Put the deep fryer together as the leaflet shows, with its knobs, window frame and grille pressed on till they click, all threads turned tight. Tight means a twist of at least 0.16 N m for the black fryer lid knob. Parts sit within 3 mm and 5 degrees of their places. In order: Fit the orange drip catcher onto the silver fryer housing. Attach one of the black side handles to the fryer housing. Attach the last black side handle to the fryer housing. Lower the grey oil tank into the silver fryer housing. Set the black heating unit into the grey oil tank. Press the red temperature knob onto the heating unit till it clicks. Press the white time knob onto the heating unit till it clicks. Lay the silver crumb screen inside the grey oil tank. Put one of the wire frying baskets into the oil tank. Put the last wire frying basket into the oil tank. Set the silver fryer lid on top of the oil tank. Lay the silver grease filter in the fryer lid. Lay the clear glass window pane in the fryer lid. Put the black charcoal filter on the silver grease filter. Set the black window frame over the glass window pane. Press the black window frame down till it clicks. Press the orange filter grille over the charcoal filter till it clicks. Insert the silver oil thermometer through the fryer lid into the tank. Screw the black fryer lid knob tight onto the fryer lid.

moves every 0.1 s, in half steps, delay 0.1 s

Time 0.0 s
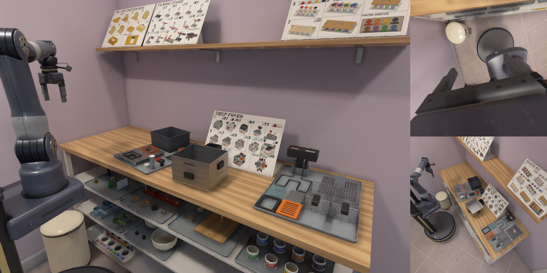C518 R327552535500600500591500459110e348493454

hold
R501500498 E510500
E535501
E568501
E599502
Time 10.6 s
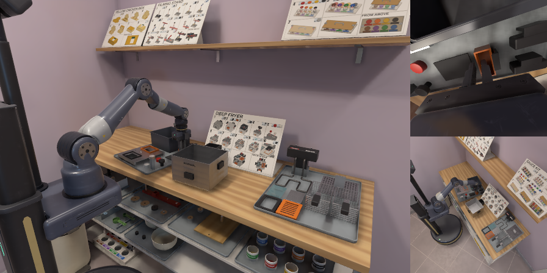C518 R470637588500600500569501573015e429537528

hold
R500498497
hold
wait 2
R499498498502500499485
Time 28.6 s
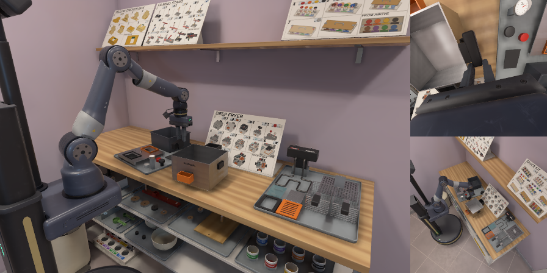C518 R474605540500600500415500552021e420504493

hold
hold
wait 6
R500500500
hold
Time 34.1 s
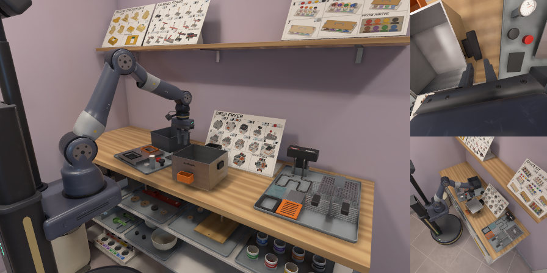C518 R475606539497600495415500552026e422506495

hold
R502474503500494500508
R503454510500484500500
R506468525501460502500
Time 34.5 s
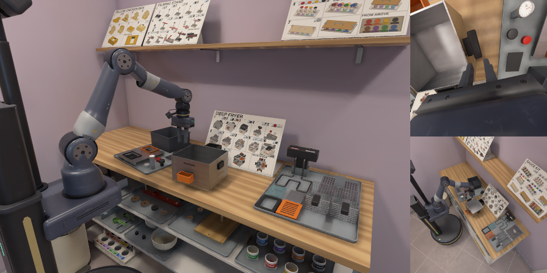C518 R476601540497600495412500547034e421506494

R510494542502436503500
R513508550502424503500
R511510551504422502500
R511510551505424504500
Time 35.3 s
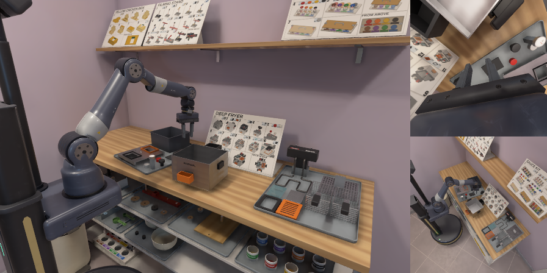C518 R481604562498600496420496440034e428516508

R512510548504424502500
R512510548504424502500
R511512551503424500500
R511512551503424500500
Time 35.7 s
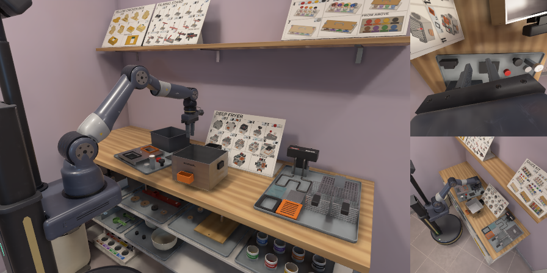C518 R484606572499600498460497408034e431522513

R512510548503422500500
R512510548503424500500
R512512548503424500500
R512514548503424500500
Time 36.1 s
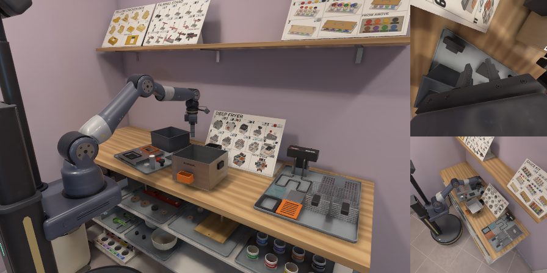C518 R487610585499600499525499403034e434535522

R512516548502426499500
R510530542502434499500
R506546533502446499500
R504552517500468500500
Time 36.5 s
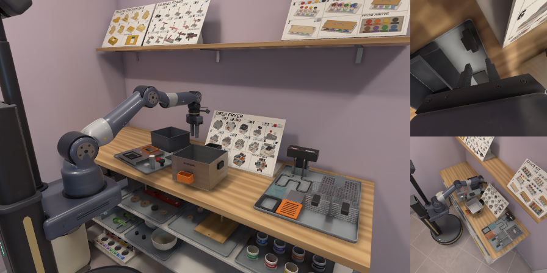C518 R489616594500600500569500427034e437548529

R501546504
R502528499
R500508497503500500500
hold
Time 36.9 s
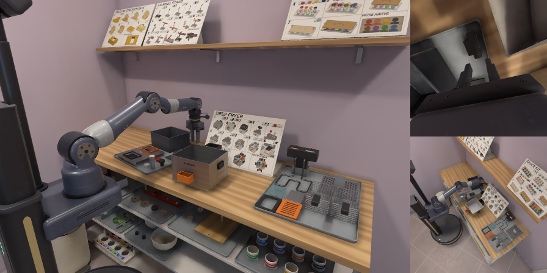C518 R490623595500600500572500431034e438551530

R499498498
hold
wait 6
R498518497
R495540496500498500500
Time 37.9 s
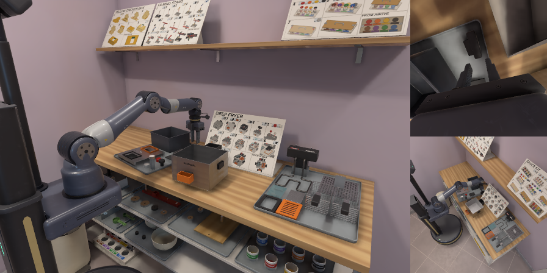C518 R490624595500600500572500430034e438551530

R495548496
R499544498
R499536498
R499526498
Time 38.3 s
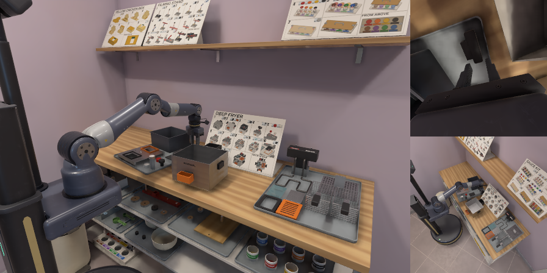C518 R489634595500600500573500431034e439555531

hold
R499502498
hold
hold
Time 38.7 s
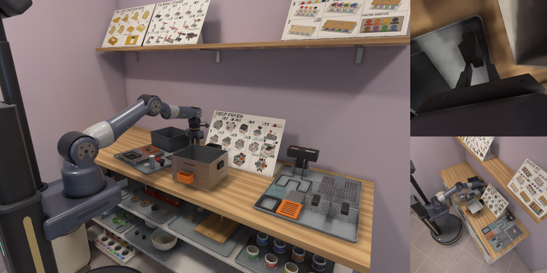C518 R489636595500600500572500431034e439556531

R500498497500500500466
hold
hold
hold
hold
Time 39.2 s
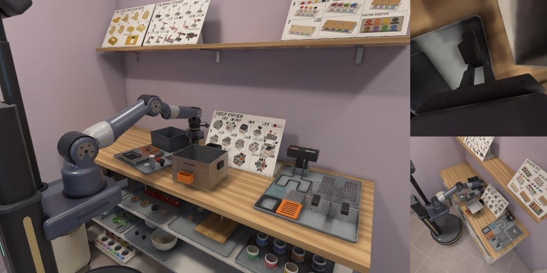C518 R489636595500600500572500431021e439556531

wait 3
R499470498
R498440497
R492416481
R485408462500498500500
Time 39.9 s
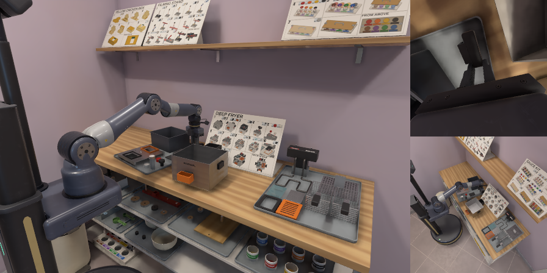C518 R489628594500600500572500431021e437549529

R478408442500496500500
R474420428500494500500
R470426423500494500500
R472428422498496501500
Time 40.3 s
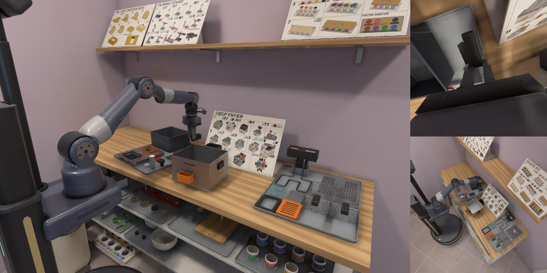C518 R484610581500600501575500434021e430526517

R480430416498496501500
R490436409498494501500
R508448404500494500500
R525464401500494500500
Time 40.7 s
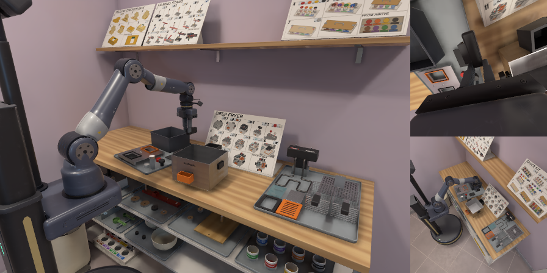C518 R480595562500600501577500437021e424511503

R542478399498494501500
R552488404498494501500
R558496405500494500500
R559498407499496498500
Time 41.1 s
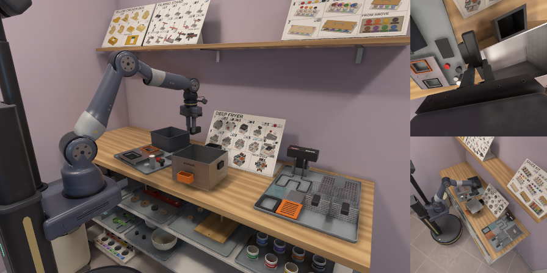C518 R490592541499600501580501440021e426508492

R559498407499496498500
R560498408500494500500
R559500407500494500500
R559500407
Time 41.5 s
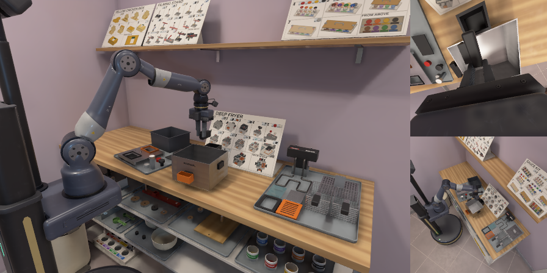C518 R503591521500600501582501443021e432508485

R559500407499496498500
R558500410499494498500
R557506411
R553514419500496500500
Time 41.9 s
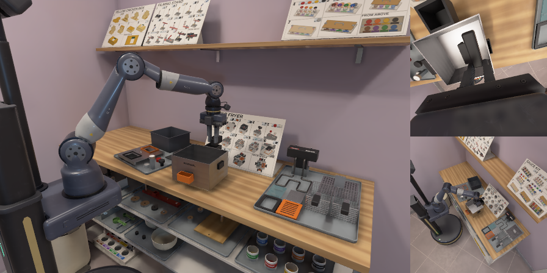C518 R516592501500600501584500446021e440512477

R537536442
R518556467499498498500
R506560488
R499550498
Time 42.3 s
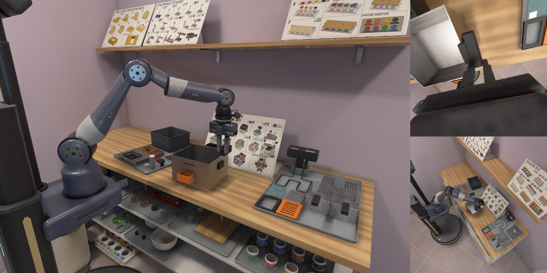C518 R523601490500600500585500448021e446517475

R497526500
R497508500
hold
hold
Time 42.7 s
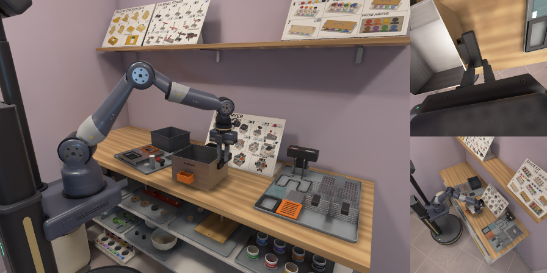C518 R523607490500600500585500448021e447517475

hold
hold
R498498501
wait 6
R497498500
R495500503
R493504505
R495504503
R495504503
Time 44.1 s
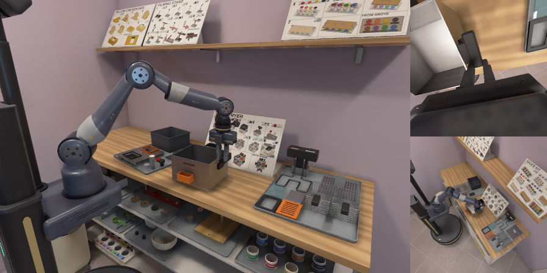C518 R523607490500600500585500448021e446517475

R493504505
R494506502
R497506500
R497508500
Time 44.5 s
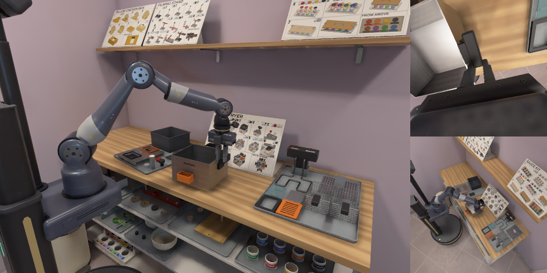C518 R522609491500600500585500448021e446517476

R497510500
R500510500
R500508500
R499508498
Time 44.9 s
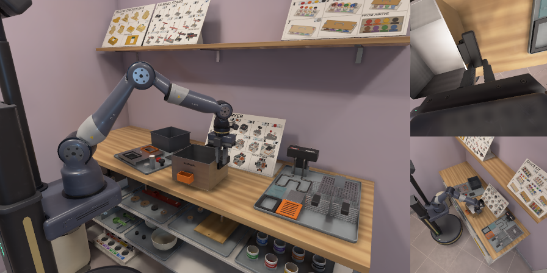C518 R522611491500600500585500448021e447518476

R497510500
R497510500
R497508500
R499508498
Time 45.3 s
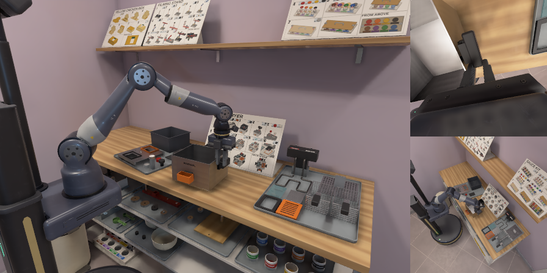C518 R522613491500600500585500448021e448519476

R499510498
R497510500
R497508500
R499498498
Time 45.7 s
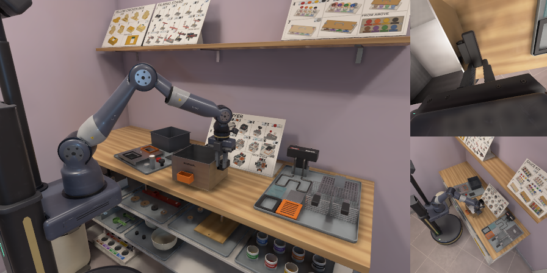C518 R522615491500600501585500448021e448519476

hold
hold
hold
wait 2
R497498500500500500510
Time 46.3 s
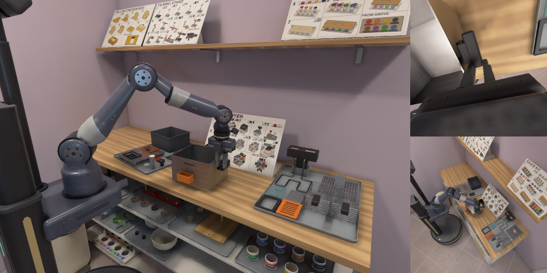C518 R522615491500600500585500448021e448519476

R498498501500500500505
hold
hold
hold
hold
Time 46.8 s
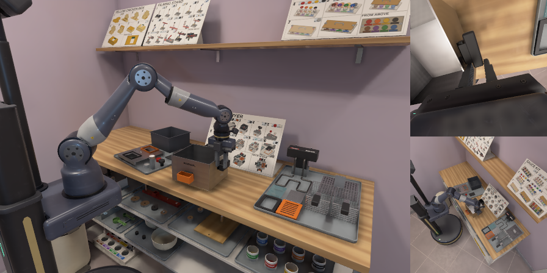C518 R522615491500600500585500448026e448519476

R499472498
R497440500
R493416505500498500500
R487410516500494500500
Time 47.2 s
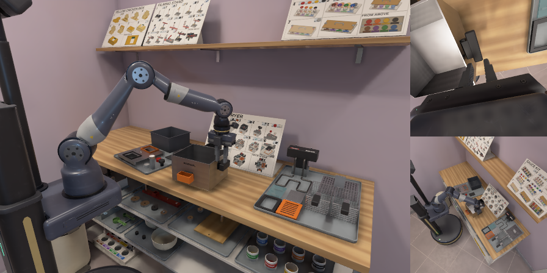C518 R521604492500600500586500448026e445516476

R465438544500484500500
R443478572501476502500
R435500585500472500500
R435506585500472500500
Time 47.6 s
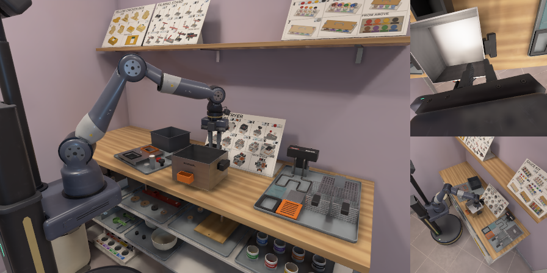C518 R511597506500600500593500463026e436510480

R435508585500472500500
R434508586500472500500
R432506587501472502500
R434508586501472502500
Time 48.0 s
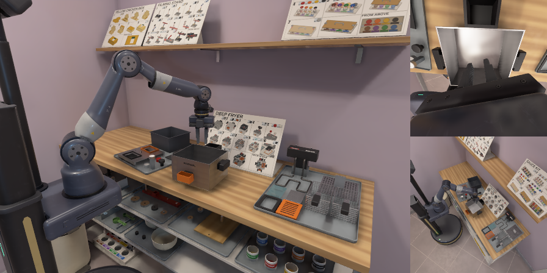C518 R497599525500600500599500484026e429508488

R434508586500472500500
R432508585500472500500
R434506586501470502500
R435508585501472502500
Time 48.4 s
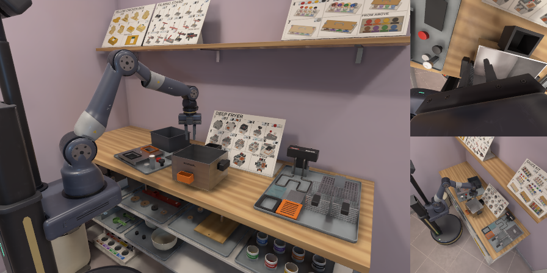C518 R482601544500600500600500506026e424508495

R435508585500472500500
R434508586500472500500
R434508583503472500500
R434508583503472500500
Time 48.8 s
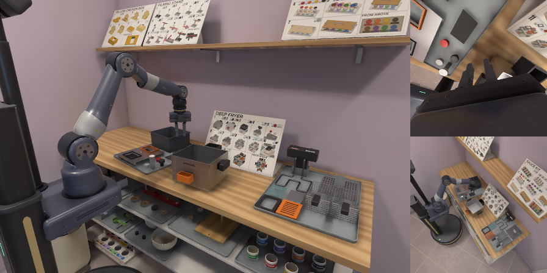C518 R470602561500600499597500524026e420509502

R434508583500472500500
R435506585500472500500
R434508586501472502500
R435508585501472502500
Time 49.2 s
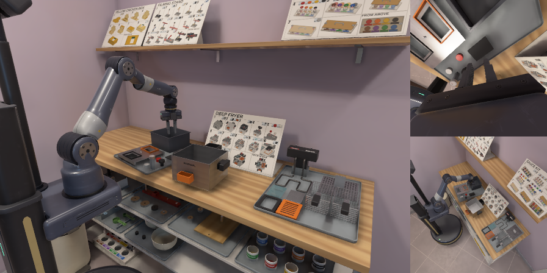C518 R453605583500600499588500547026e415515515

R436508582500472500500
R434508583502472499500
R434508583503472500500
R439510577501474502500
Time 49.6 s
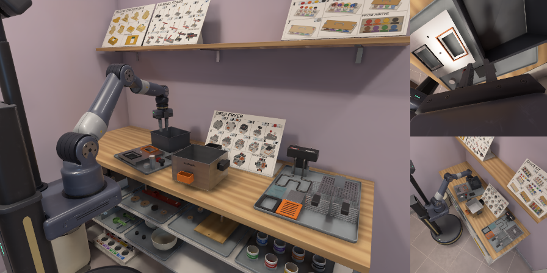C518 R439607602500600500576500565026e410524527

R458520552500482500500
R478528528500490500500
R493518510503496500500
R498504501503498500500
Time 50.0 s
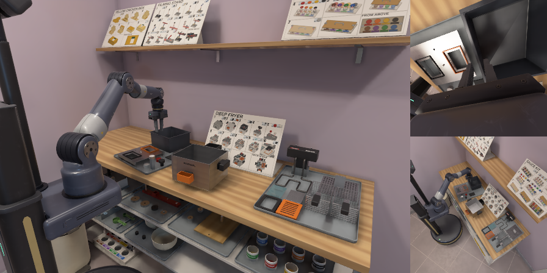C518 R433611610500600499569500572026e408530533

hold
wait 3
R502498496
hold
R502498496
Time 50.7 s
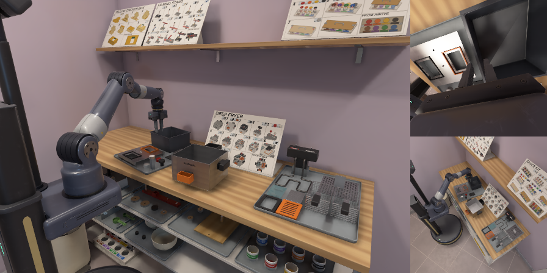C518 R433611610500600500569500572026e408530533

hold
hold
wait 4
R496520498
R493542497
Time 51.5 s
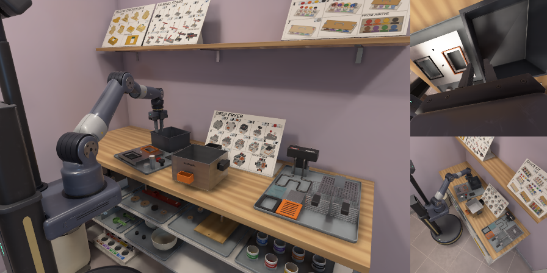C518 R433612610500600500569500572026e408530533

R495550496
R498546497
R500536497
R500524497
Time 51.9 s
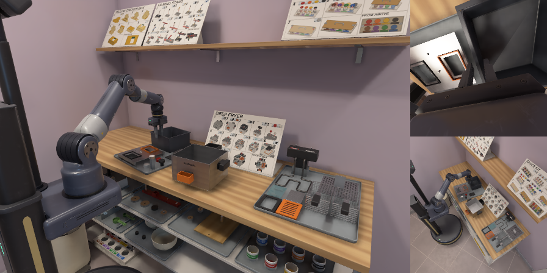C518 R432623610500600500569500572026e408534536

R500512497
hold
hold
hold
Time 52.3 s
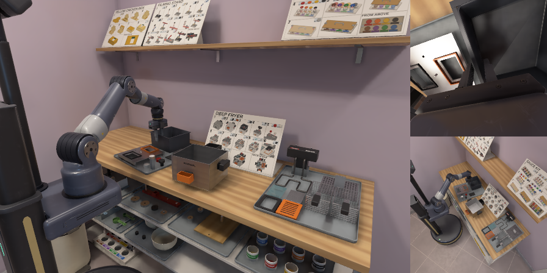C518 R432625610500600500569500572026e408534536

R500498497500500500474
hold
hold
hold
hold
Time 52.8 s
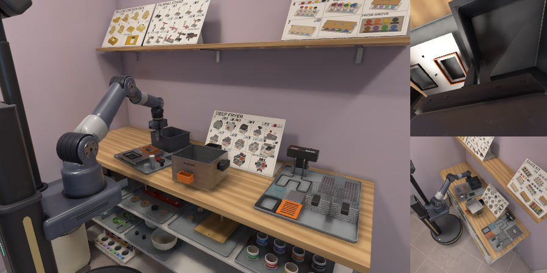C518 R432625610501600500569499572007e408534536

hold
hold
hold
R502496499503500498500
R503494500507500493500
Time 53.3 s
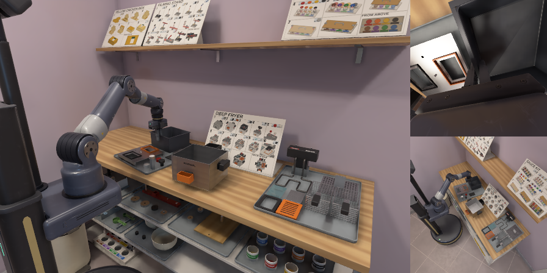C518 R432625610501600501569498572007e408533536

R504492502512500489500
R504484502512500489500
R502462499510500493500
R502434499505500497500
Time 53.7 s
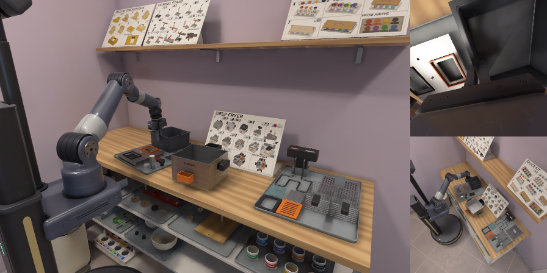C518 R433623611508599508569489572007e406528533

R502408499
R502392499
R506386491
R513392476502498499500
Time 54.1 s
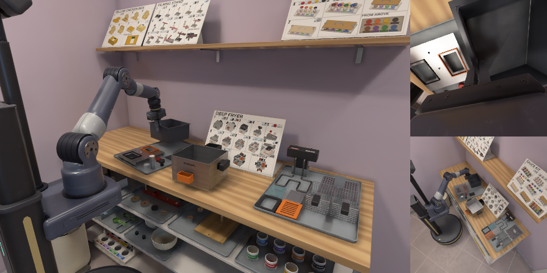C518 R433603610508599508569488572007e405522527

R526414450502496499500
R537440425503496498500
R547466408502496499500
R550484401502496499500
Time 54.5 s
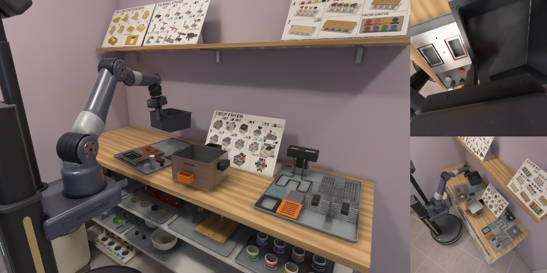C518 R439588598508599509567488574007e406511514

R550494398502496499500
R549492399500494497500
R549492399500494497500
R549492399502496499500
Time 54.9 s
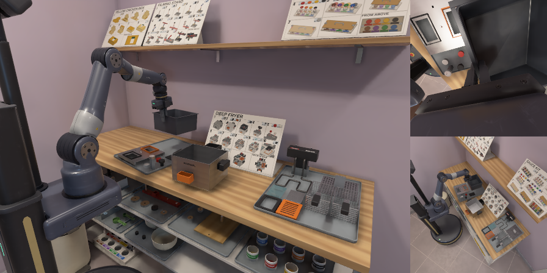C518 R450587576507599509563488577007e406503499

R549492399502496499500
R549492399500496497500
R548494398500496497500
R549494399502494499500
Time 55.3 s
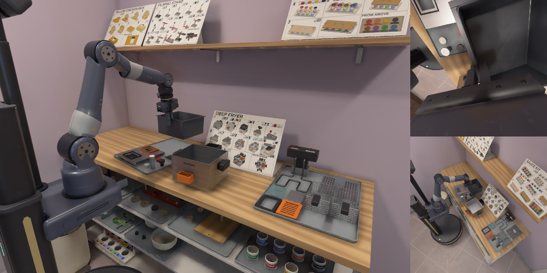C518 R461586554507599510560488579007e406498487

R550492401502494499500
R549492399500496497500
R549494399500496497500
R549494399502496499500
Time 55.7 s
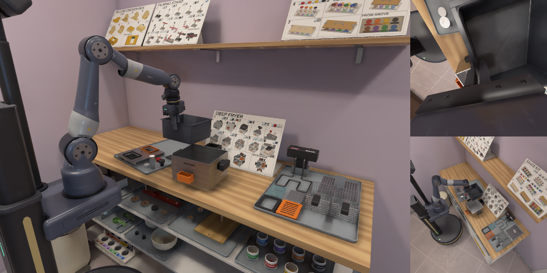C518 R471586532506599510557488581007e406496478

R549494399502496499500
R547494400500494497500
R548494402500494497500
R546496406502496499500
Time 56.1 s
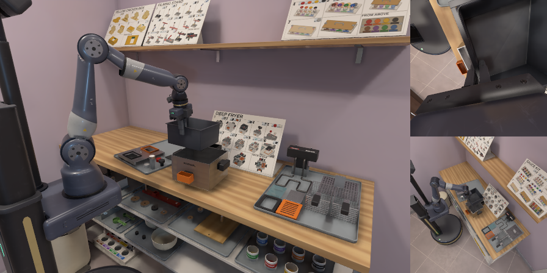C518 R482585510506599511553488584007e408496472

R533510432
R518522463
R507516485500498497500
hold
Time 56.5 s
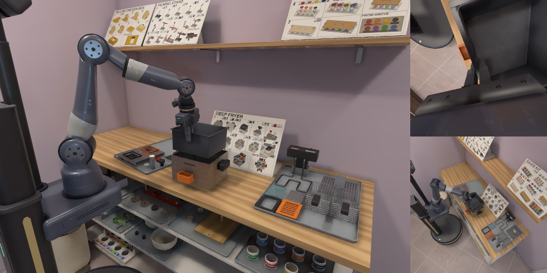C518 R488588497506599511552488585007e411496470

R498496501502500499500
hold
hold
R500496500503500498500
